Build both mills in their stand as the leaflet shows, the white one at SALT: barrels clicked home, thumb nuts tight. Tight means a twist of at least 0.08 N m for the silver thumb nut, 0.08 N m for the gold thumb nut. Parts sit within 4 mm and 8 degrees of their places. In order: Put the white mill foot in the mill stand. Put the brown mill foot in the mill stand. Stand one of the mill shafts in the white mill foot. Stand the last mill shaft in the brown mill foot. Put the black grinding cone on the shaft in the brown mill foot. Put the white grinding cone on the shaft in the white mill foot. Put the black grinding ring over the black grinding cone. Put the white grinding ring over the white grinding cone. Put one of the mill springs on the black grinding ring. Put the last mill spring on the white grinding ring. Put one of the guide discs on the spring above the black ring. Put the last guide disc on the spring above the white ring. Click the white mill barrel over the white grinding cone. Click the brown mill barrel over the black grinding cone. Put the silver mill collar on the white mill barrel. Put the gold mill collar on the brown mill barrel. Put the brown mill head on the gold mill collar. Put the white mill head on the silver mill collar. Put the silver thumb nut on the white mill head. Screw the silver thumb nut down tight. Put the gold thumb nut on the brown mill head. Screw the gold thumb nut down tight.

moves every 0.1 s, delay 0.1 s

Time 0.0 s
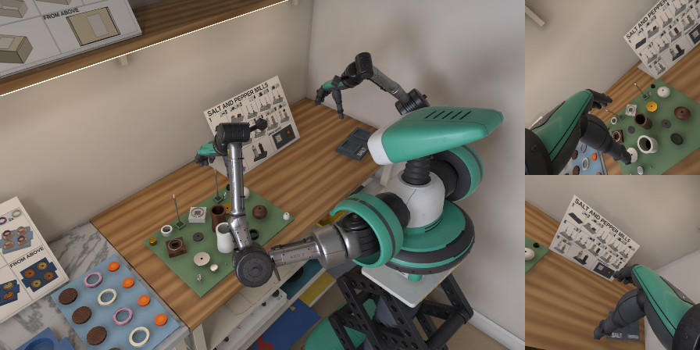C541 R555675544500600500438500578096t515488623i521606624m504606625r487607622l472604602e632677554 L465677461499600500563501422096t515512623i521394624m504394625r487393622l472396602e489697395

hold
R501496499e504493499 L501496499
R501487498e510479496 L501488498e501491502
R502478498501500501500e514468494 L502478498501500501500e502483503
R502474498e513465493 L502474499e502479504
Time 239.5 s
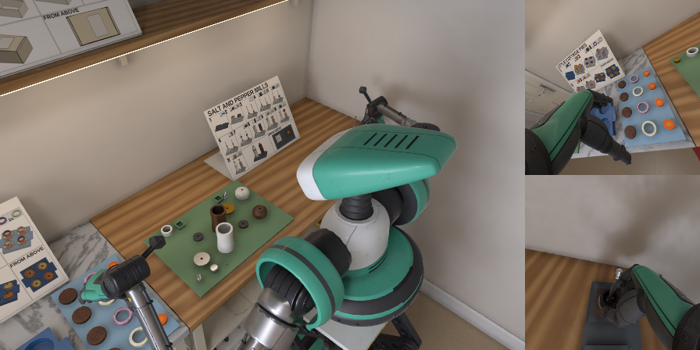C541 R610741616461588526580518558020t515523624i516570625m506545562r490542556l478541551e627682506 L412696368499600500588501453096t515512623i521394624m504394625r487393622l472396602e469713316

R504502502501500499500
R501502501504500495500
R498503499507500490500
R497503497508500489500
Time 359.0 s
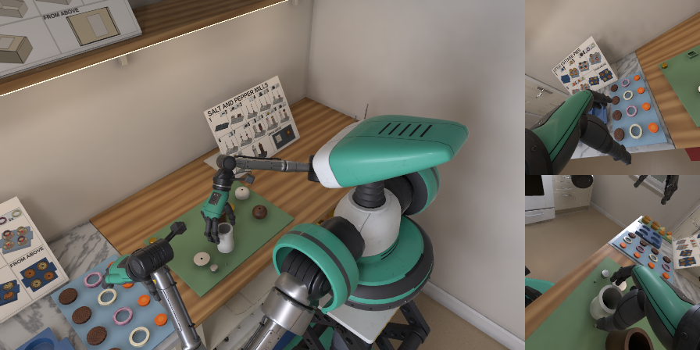C541 R465733454518598489445500416075t515501625i523592625m507592625r490540566l479539560e546705498 L422696378499600500588501453096t515512623i521394624m504394625r487393622l472396602e479713326

hold
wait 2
Rt500503500i500496500m500495500
hold
Ri500495500m500495500
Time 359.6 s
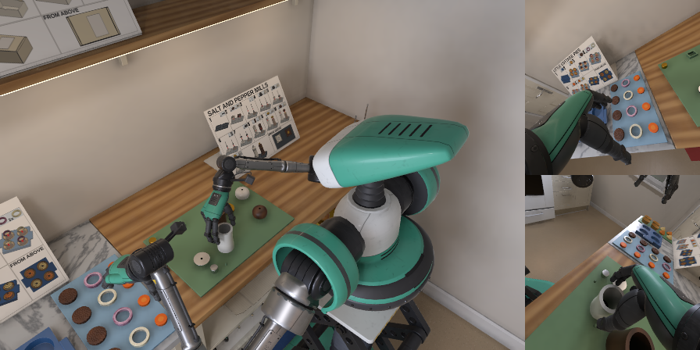C541 R465734454518598489445500416074t515502625i523591625m507591625r490540566l479539560e546706498 L422696378499600500588501453096t515512623i521394624m504394625r487393622l472396602e479713326

Rt500503500i500495500m500495500
Rm500495500
Rt500503500i500495500m500495500
Rt500503500i500495500m500495500
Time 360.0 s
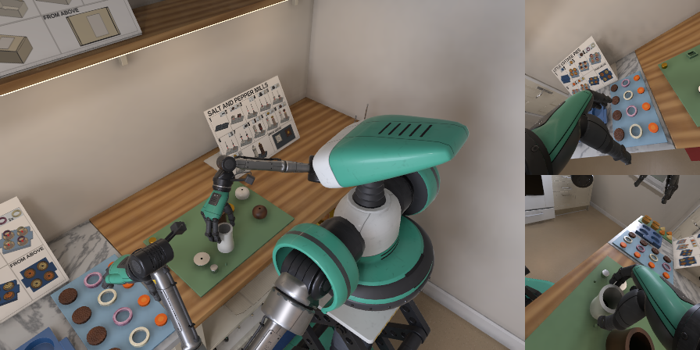C541 R465734454518598489445500416064t515506625i523585625m507584625r490540566l479539560e546706498 L422696378499600500588501453096t515512623i521394624m504394625r487393622l472396602e479713326

Rt500503500i500495500m500495500
Rt500503500i500495500m500495500
Rt500503500i500495500m500495500
Rt500504500i500495500m500495500
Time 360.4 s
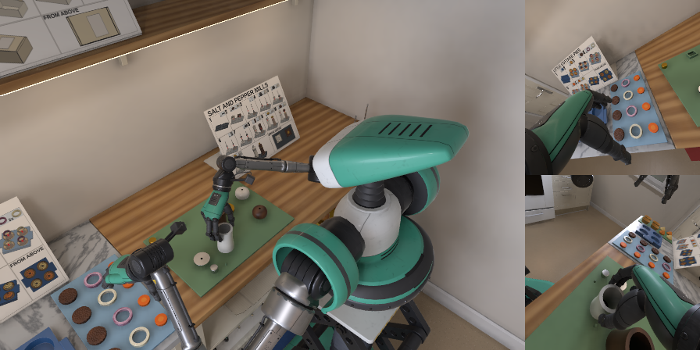C541 R465734454518598489445500416054t515509625i523579625m507578625r490540566l479539560e546706498 L422696378499600500588501453096t515512623i521394624m504394625r487393622l472396602e479713326

Rt500504500i500495500m500495500
Rt500499500i500495500m499500500
Ri500498500m500501500
Rt500514499i500494499m500493498r500500498l500500499
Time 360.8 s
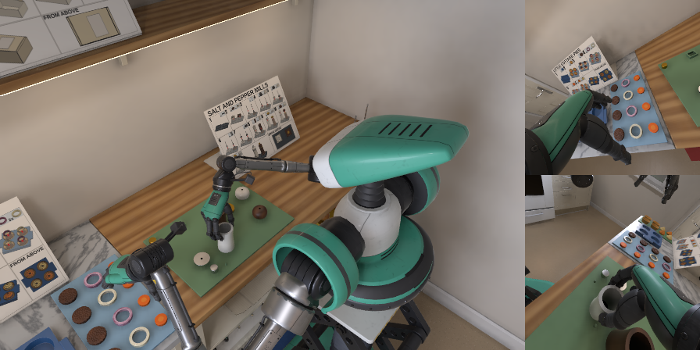C541 R465734454518598489445500416049t515510625i523573626m506575626r490540566l479539560e546706498 L422696378499600500588501453096t515512623i521394624m504394625r487393622l472396602e479713326

Rt502530495i499488497m500486496r500500497l500500497
R500498500t503540490i498483495m499482494r500500497
R500495500t503538490i498483495r500500497l501500497
R500490500t503539489i498480495m499479493r500500497l501501497
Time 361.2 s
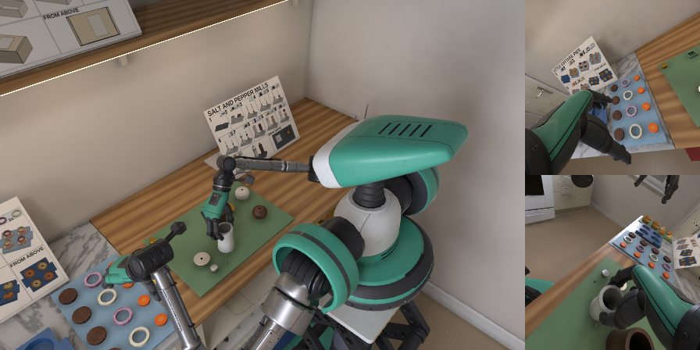C541 R465734454518598489445500416045t515513625i524572625m506574625r490540564l479539557e546705498 L422696378499600500588501453096t515512623i521394624m504394625r487393622l472396602e479713326

R500486500r500500497
R500482500r500500497l500500498
R500479500t502535491i498482495m500481494r500501497l500500498
R500482500t501528494i499486496m500485495l500500498
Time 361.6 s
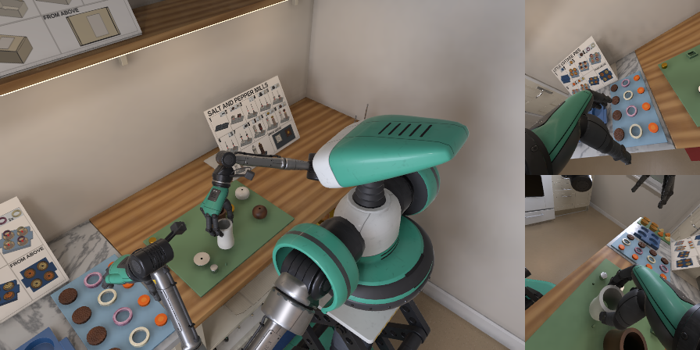C541 R465728454518598489445500416045t516513625i524572626m506573625r490540560l479540554e545703498 L422696378499600500588501453096t515512623i521394624m504394625r487393622l472396602e479713326

R500490500r500501498l500501498
Ri498486497
Rt502529494r499501498l500501499
hold
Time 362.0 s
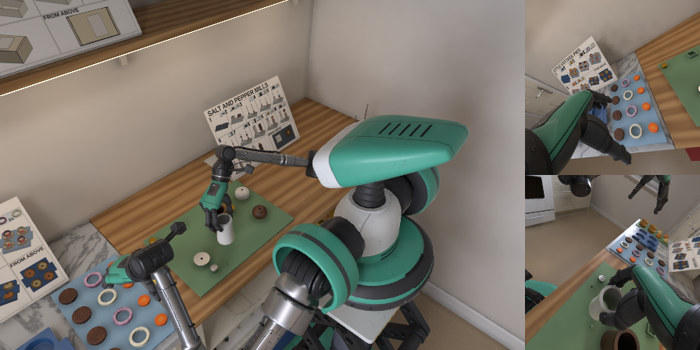C541 R465724454518598489445500416045t515512624i524572625m506573625r490541557l479540552e544701498 L422696378499600500588501453096t515512623i521394624m504394625r487393622l472396602e479713326

R505498504500501500500
R512496513500504500500r500502499l500501499
R522493525500507501500
R531491535500509500500
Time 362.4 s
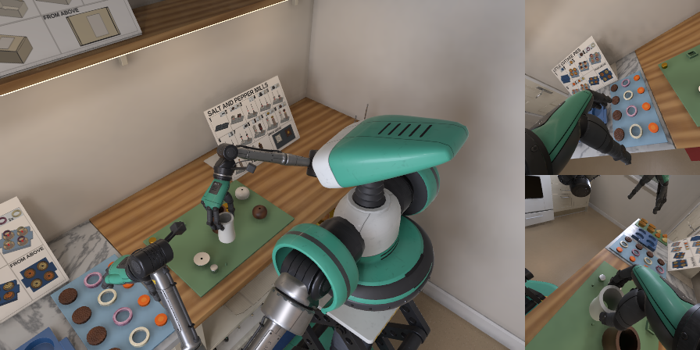C541 R467723456517598489443500418045t515512624i523572626m506573625r490542556l478541551e547702501 L422696378499600500588501453096t515512623i521394624m504394625r487393622l472396602e479713326

R536488541500511500500t503532493i498484496m500483495e541504530
R538488542500511500500t503536491i498482495m499482494e544501528
R538488542500511500500t503540489i498480494m499480493
R538488542500511499500
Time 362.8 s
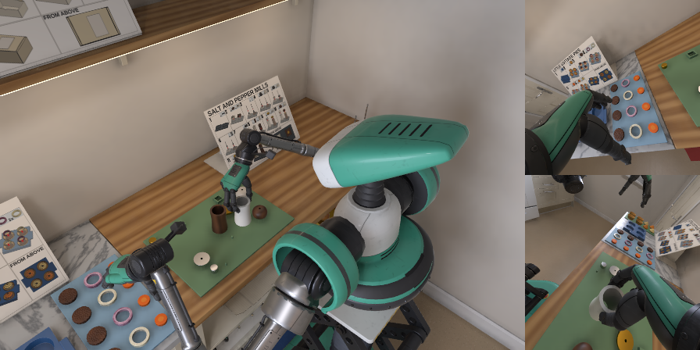C541 R481719472514598487432500427045t516512624i523572626m506573626r490543555l478542550e564704512 L422696378499600500588501453096t515512623i521394624m504394625r487393622l472396602e479713326

R538488542500511499500
R538488542500511499500
R538488543500512499500
R538488543500512499500
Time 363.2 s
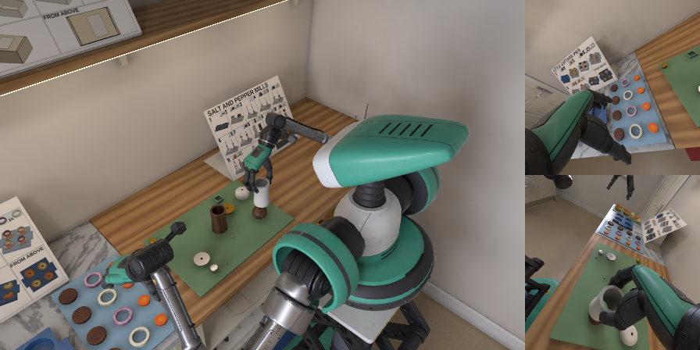C541 R496714489512598485421500439045t516512624i524572625m506573625r490543555l478542550e583704520 L422696378499600500588501453096t515512623i521394624m504394625r487393622l472396602e479713326

R538488542500511499500
R538488542500511500500
R538488542500511500500e543486502
R538488542500511499500e541483500
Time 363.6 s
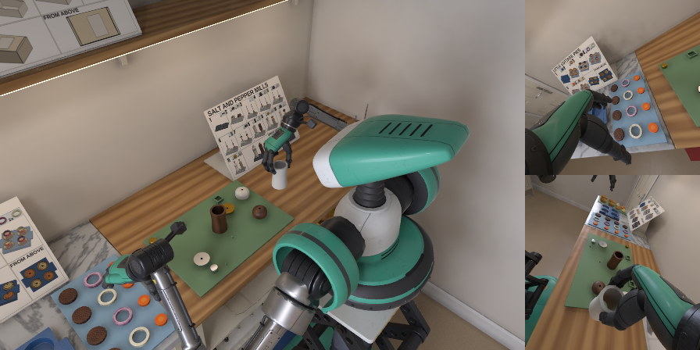C541 R512709507509598483411500454045t516513624i524571625m506573625r490543555l478542550e602701522 L422696378499600500588501453096t515512623i521394624m504394625r487393622l472396602e479713326

R537488542500511499500
R537488542500511500500t502536491i498483495m500482493
R538489541500511500500t502529494i498486496m500485495
R538489541500511499500i498486497
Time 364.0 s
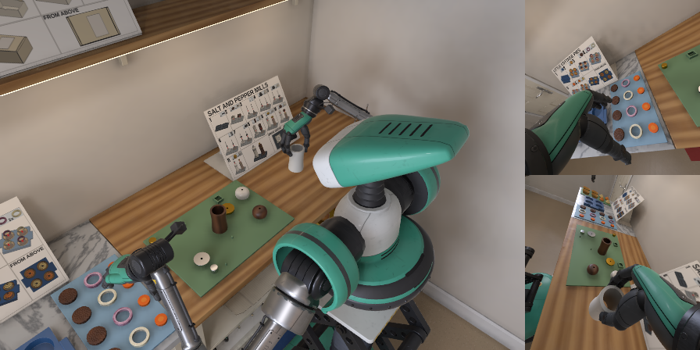C541 R528704525506598481405499469045t515512624i524571625m506573625r490543555l478542550e618694521 L422696378499600500588501453096t515512623i521394624m504394625r487393622l472396602e479713326

R537488542501511499500t502531494
R537488542501512499500t502535492i499484496m500483494
R538489541500512499500t501529494i499486496m500485495
R538489541500511500500t502531493i499485496
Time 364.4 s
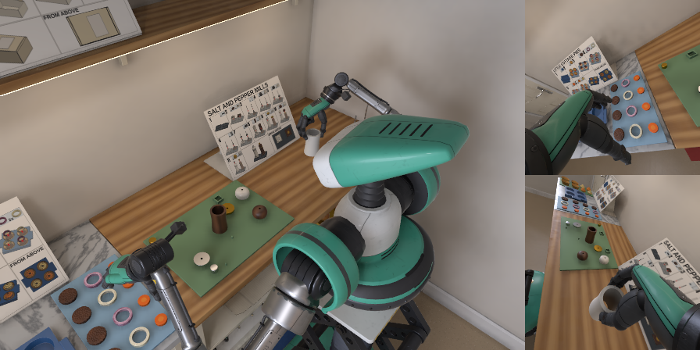C541 R543699543503598481401500485045t516512625i523572626m506573625r490543555l478542550e630687518 L422696378499600500588501453096t515512623i521394624m504394625r487393622l472396602e479713326

R538488541501511500500t502535492i498484496m499483494
R538488541501511499500t502531494i498486497m499485495
R537488541500511499500t502535492i498484496m500483494
R537489541500511499500t502538490i498482495m500481493
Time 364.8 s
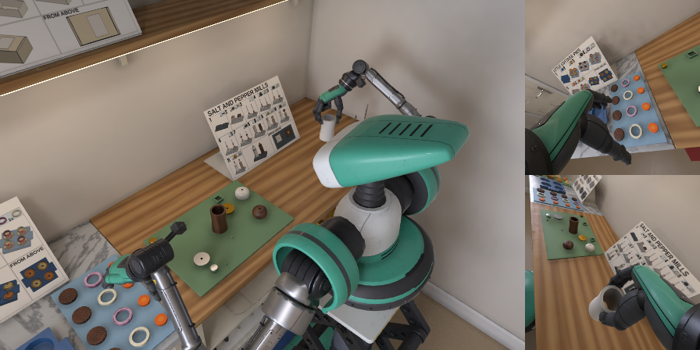C541 R559695560499598481400500502045t516512624i524571625m506573625r490543555l478542550e635682516 L422696378499600500588501453096t515512623i521394624m504394625r487393622l472396602e479713326

R537489541501511499500t503540489i498481494m500480493
R537489541501511499500
R537488541501512500500
R536489541501512499500i497482495
